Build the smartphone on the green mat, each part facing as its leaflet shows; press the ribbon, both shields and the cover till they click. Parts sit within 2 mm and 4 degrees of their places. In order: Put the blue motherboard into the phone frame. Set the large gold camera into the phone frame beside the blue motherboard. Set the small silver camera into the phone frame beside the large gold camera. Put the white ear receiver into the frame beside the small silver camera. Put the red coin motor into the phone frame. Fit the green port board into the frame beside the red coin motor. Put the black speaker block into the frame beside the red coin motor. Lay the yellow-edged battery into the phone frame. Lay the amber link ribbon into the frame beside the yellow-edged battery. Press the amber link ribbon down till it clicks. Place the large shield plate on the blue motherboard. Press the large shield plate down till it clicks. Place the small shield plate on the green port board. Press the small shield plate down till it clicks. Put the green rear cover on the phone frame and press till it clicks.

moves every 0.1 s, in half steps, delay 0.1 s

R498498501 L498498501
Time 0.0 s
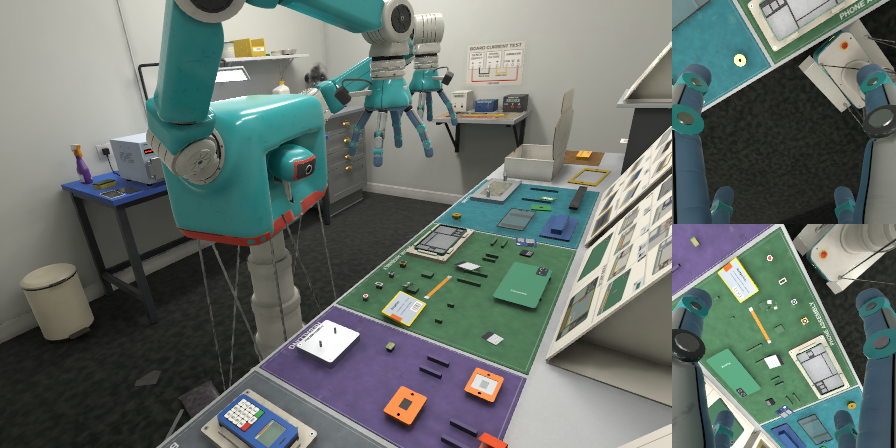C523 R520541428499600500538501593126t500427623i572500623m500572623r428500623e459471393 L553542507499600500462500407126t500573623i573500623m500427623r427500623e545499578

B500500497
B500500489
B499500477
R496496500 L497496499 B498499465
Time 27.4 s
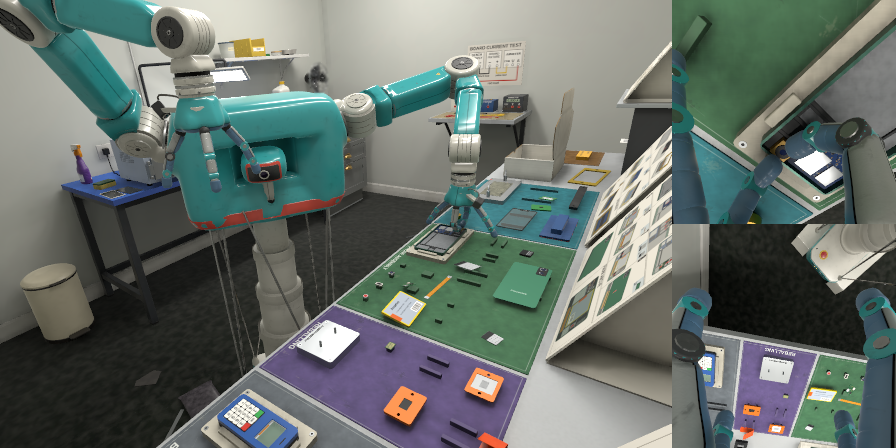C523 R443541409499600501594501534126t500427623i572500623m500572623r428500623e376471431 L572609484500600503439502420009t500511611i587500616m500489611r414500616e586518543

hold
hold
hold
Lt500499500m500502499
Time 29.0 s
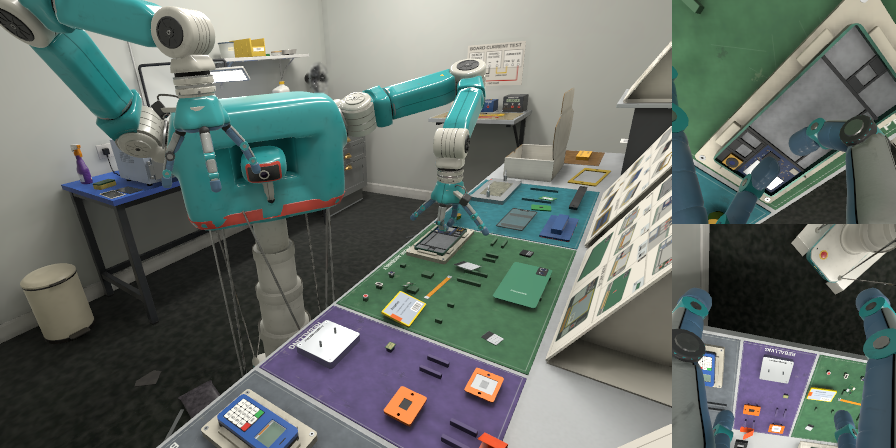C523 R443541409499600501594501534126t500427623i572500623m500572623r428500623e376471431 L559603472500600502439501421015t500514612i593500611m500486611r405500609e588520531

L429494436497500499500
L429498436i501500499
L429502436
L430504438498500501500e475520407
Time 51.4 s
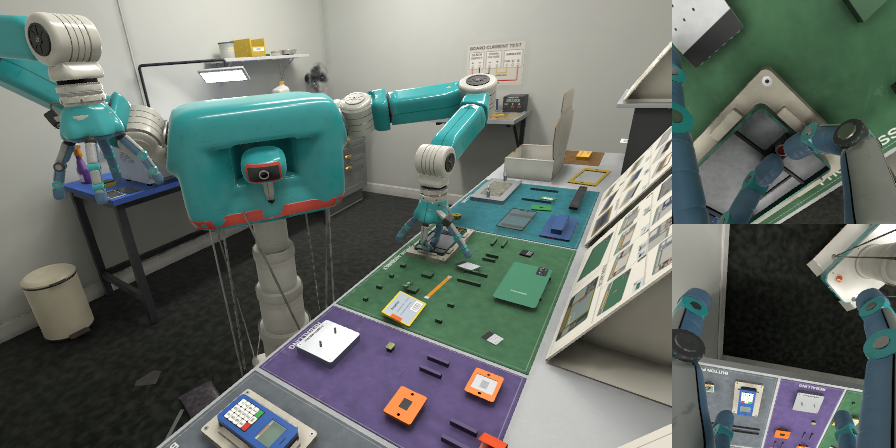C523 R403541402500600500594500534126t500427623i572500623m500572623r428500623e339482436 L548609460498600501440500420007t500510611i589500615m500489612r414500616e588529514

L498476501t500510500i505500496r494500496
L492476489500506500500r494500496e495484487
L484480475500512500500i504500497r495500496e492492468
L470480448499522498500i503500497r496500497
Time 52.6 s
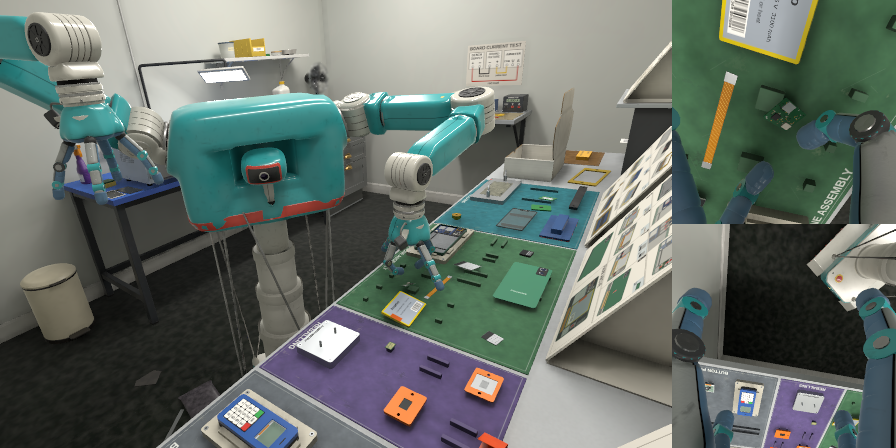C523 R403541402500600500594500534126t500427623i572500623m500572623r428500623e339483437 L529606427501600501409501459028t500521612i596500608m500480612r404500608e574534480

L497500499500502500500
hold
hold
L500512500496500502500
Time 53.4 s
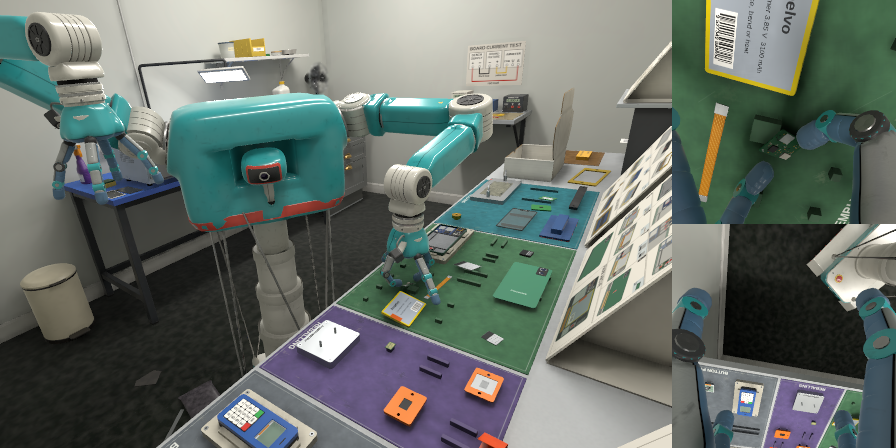C523 R403541402500600500594500534126t500427623i572500623m500572623r428500623e340483436 L528611425499600500407499462028t500521612i596500608m500480612r404500608e573537478

hold
hold
hold
Lt500495500m500506500
hold
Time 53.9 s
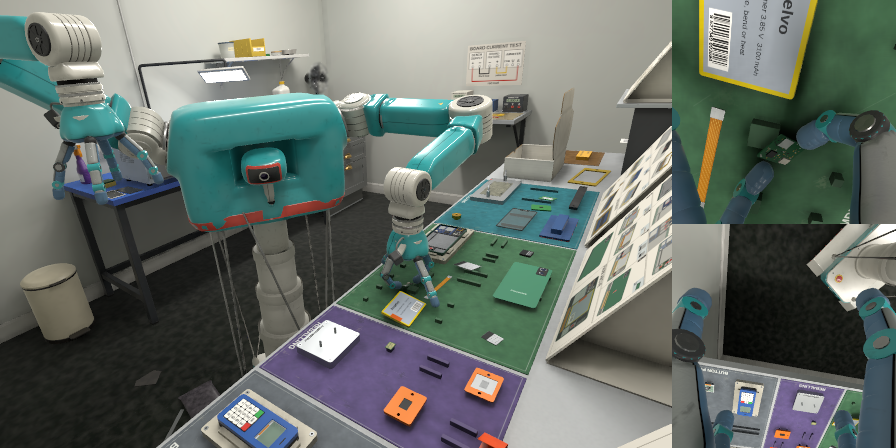C523 R403541402500600500594500534126t500427623i572500623m500572623r428500623e340483436 L528612425499600499407499463028t500521612i596500608m500480612r404500608e573538478

Lt500495500
L500498500t500495499m500506499
Lt500499499m500503498
Lt500499498i497500503m500504497r504500503
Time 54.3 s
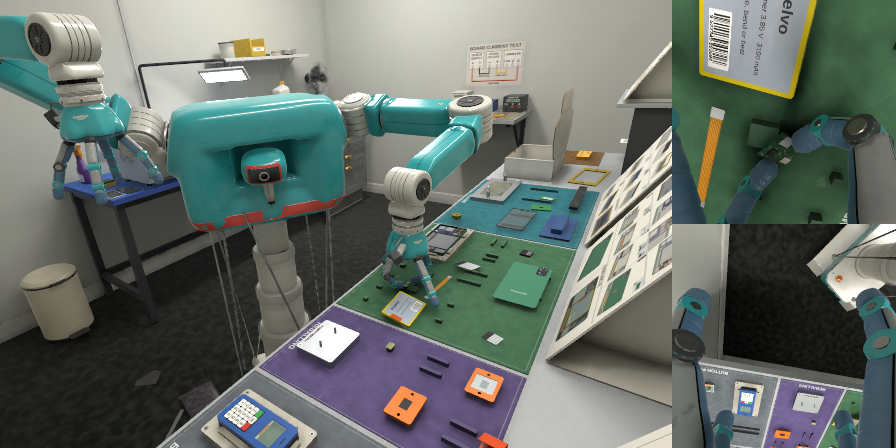C523 R403541402500600500594500534126t500427623i572500623m500572623r428500623e340483436 L528612425499600499407499463019t500517612i596500608m500484612r404500608e573537478

L501498502i496500504r505500504
L500494500i495500504
L498484501r503500503
L499470503r503500503
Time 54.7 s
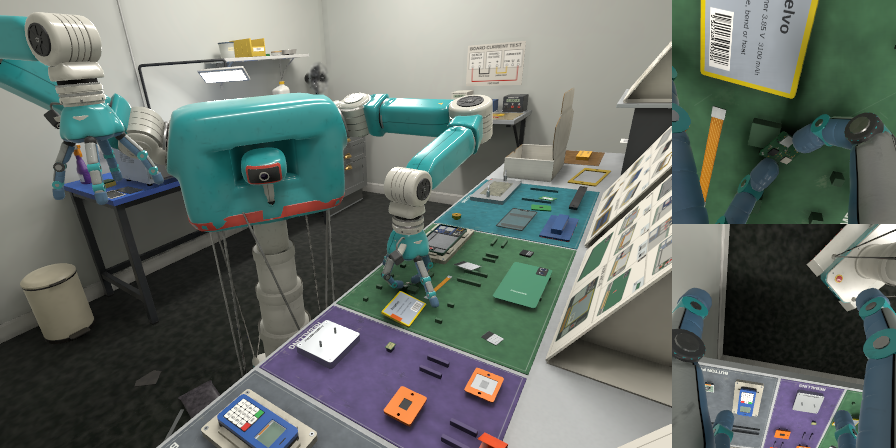C523 R403541402500600500594500534126t500427623i572500623m500572623r428500623e340483436 L528612425499600499407499463020t500518611i593500611m500485611r408500611e573537479

L502466508500496500500i496500503r504500503
L506476515500492500500
L512480535500486500500i496500503m500503499r501500501
L521476557500478500500r502500501
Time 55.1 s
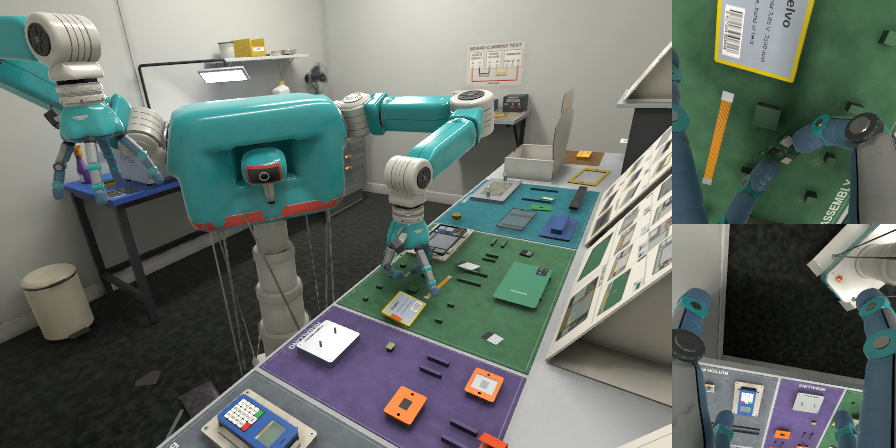C523 R403541402500600500594500534126t500427623i572500623m500572623r428500623e340483436 L529606427499600499408499460020t500518611i589500614m500485611r412500615e575534480

L527476572500472500500
L529482575500470500500r501500500
L530488577502470499500r501500500
L530496577502470499500
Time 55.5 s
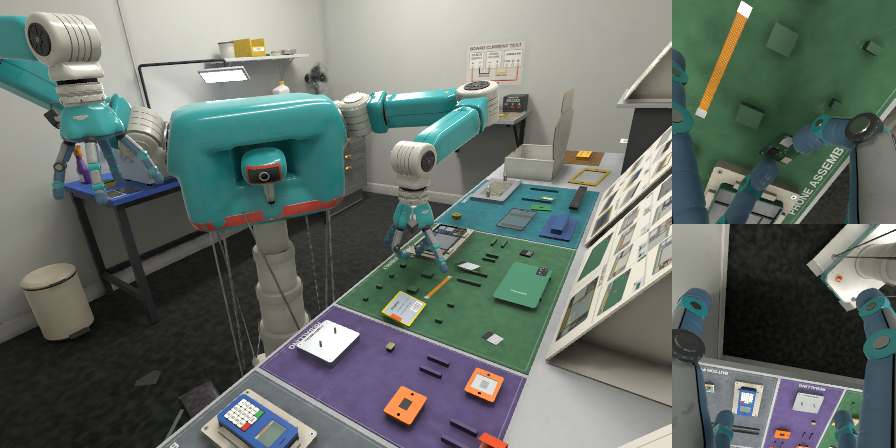C523 R403541402500600500594500534126t500427623i572500623m500572623r428500623e340483436 L534602441500600499418499443019t500518611i587500616m500485612r414500616e582530493

L530504577500470500500
L529512575500470500500
L523514565503474501500
L515512544503484501500
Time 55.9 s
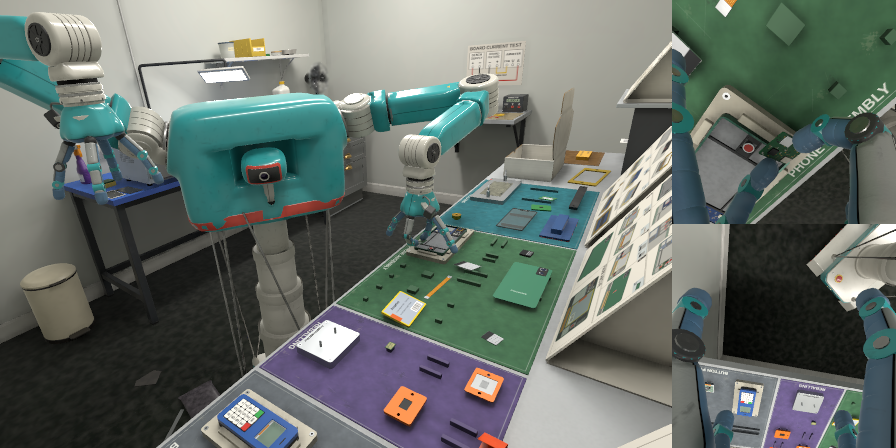C523 R403541402500600500594500534126t500427623i572500623m500572623r428500623e340483436 L541603458500600499434499425019t500518611i587500616m500485612r414500616e587528509

L508506523500492500500
L502502508500496500500
L501498502
hold
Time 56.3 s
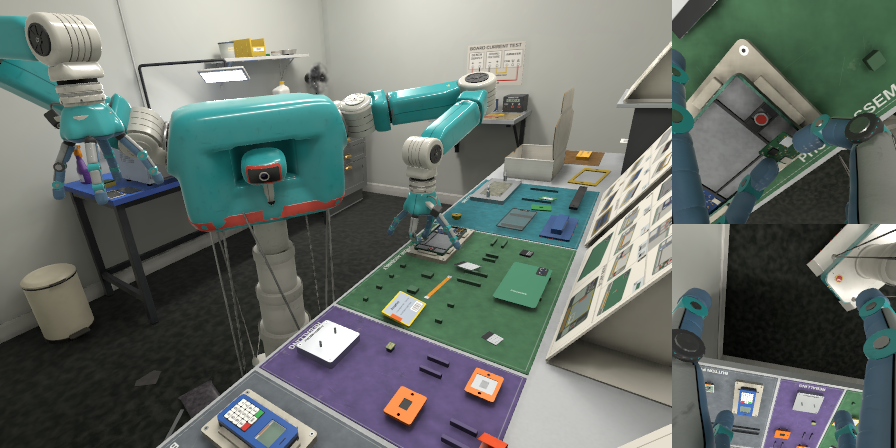C523 R403541402500600500594500534126t500427623i572500623m500572623r428500623e340483436 L543605464500600500440500420019t500518611i587500616m500485612r414500616e588528515

hold
hold
L500500500501500502500
L500502500501500506500
L503504501501502515500e500492513
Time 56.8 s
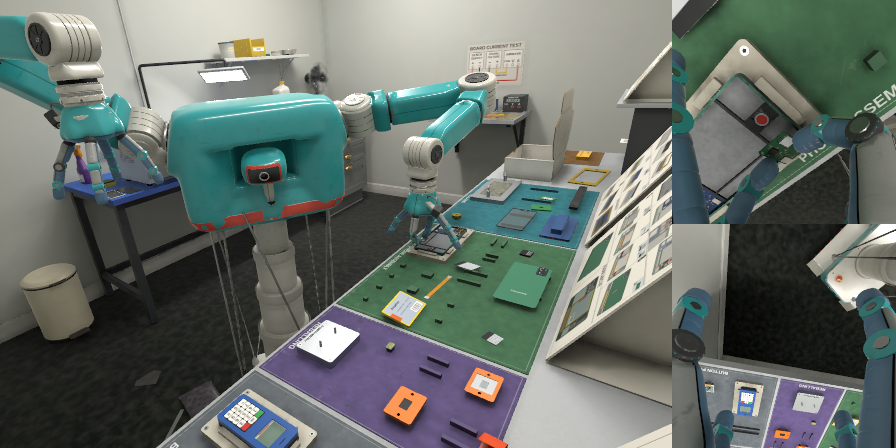C523 R403541402500600500594500534126t500427623i572500623m500572623r428500623e339483436 L543605464498600501440500420019t500518611i587500616m500485612r414500616e588528515

L505504502502502521500
L503504501502502517500
L501504502501502511500
L500506500501500506500
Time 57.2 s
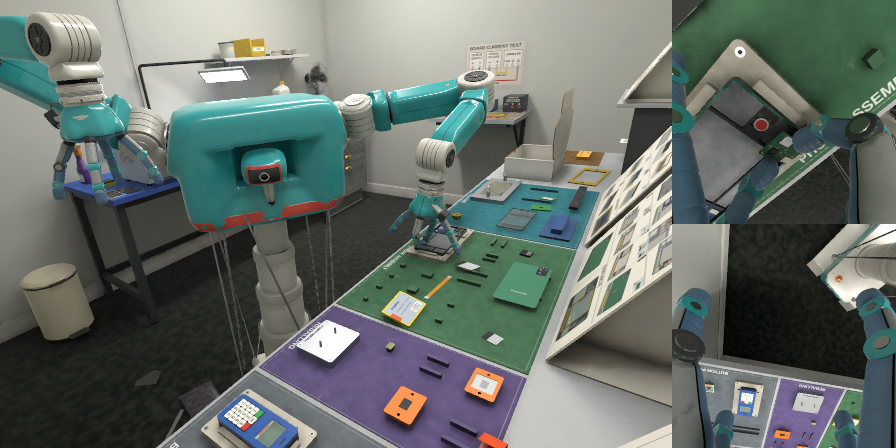C523 R403541402500600500594500534126t500427623i572500623m500572623r428500623e339483437 L543607464486599502440493421019t500518611i587500616m500485612r414500616e589527518

L500508500
L499508503
L499506503
hold
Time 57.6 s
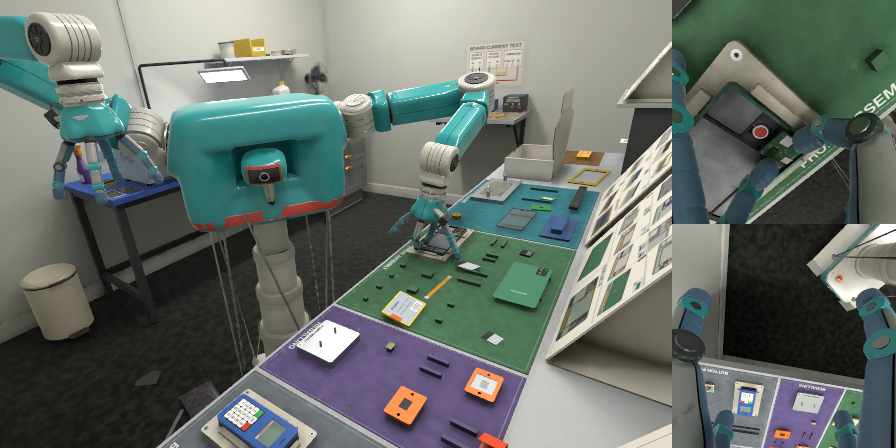C523 R403541402500600500594500534126t500427623i572500623m500572623r428500623e339483437 L543609464484599503440493420019t500518611i587500616m500485612r414500616e589528518

L500498500
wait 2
Lt500498499
L498496501t500499500m500501500
L498494501t500501500m500499500
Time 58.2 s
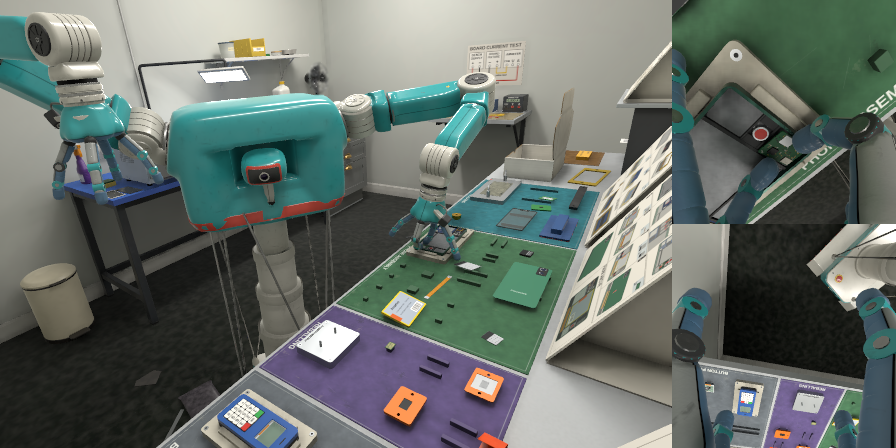C523 R403541402500600500594500534126t500427623i572500623m500572623r428500623e339483437 L543609464484599503440493420019t500517611i587500616m500485612r414500616e589528518

L500492500t500503500m500498500
L501484502t500504500m500496500
L503476501i504500497m500494500r495500497
L512480498499500498500i507500495r492500495
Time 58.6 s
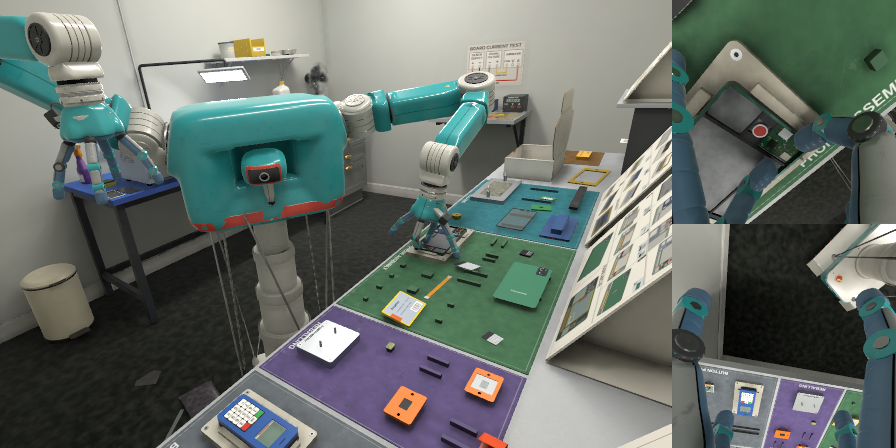C523 R403541402500600500594500534126t500427623i572500623m500572623r428500623e339483437 L543608464484599503440492420023t500520611i587500616m500483612r414500616e589527518

L528486496501502497500i508500494r492500494
L554484491500504496500i506500495r495500496
L579480487499504494500r497500497
L589480484498504492500m500500499
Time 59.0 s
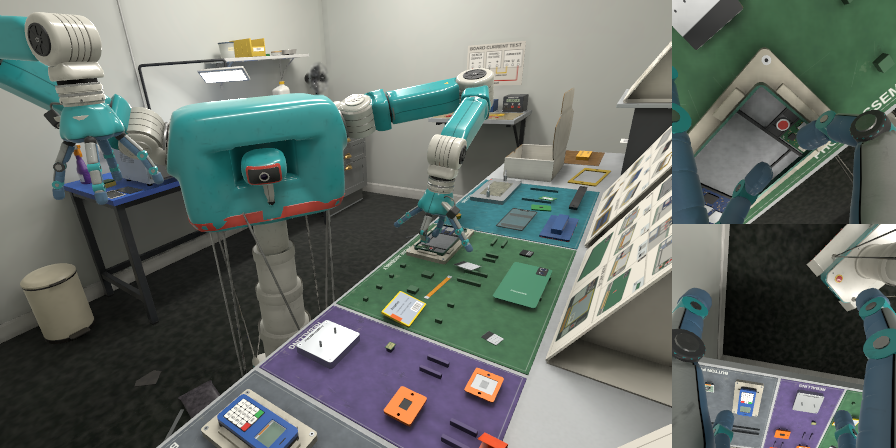C523 R403541402500600500594500534126t500427623i572500623m500572623r428500623e339483437 L550604462486599503439494421030t500521611i594500610m500479612r406500611e589525521

L591486483498504492500i503500497
L592492485498504492500r499500499
L593498484498504492500
L591504483500504491500i502500498
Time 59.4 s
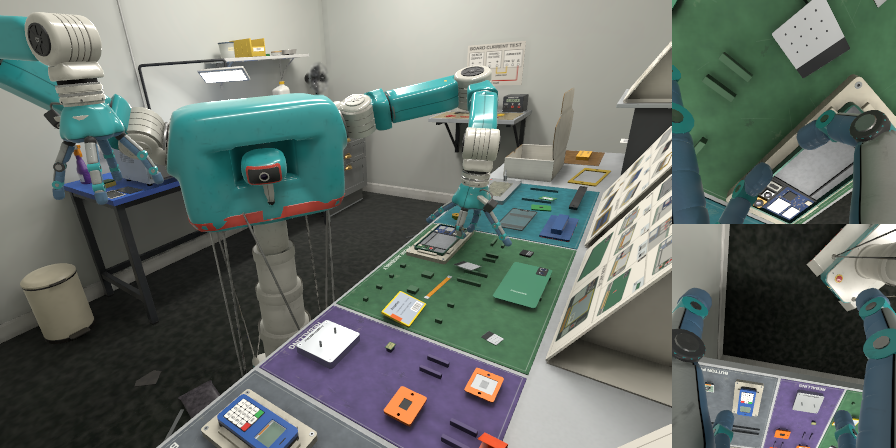C523 R403541402500600500594500534126t500427623i572500623m500572623r428500623e339483437 L570601458492600502436496423030t500521611i594500611m500479611r405500609e589524525

L589510484498504492500
L589514484498504492500
L585518484498504492500e500510479
L564514488499504494500i502500498
